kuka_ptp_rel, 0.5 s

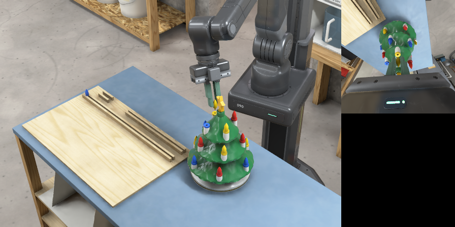R joints 0 18 85 17 64 -55, 532 -7 246, 23 26 -94, -75 66 0, 12. Torso joints 479. Base. Camera 1756 582 1298, -67 -41 -63, -49 87 -4

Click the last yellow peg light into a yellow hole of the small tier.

PTP_REL {A1 -0.09, A2 0.99, A3 0.90, A4 0.26, A5 -1.82, A6 -0.54}
GRIP(0.0)
